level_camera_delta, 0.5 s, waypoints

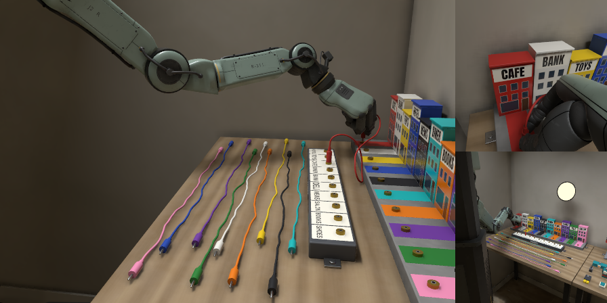R 364 266 1121, 36 85 39, 70 3 -71, 0, tips 19 44 149, 22 69 151, 8 54 76, -13 51 68. Base. Camera 330, 0 28 96, 100 1 0

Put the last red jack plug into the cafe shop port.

R499511501497500498500t503525491i504476490m500500500r500501500
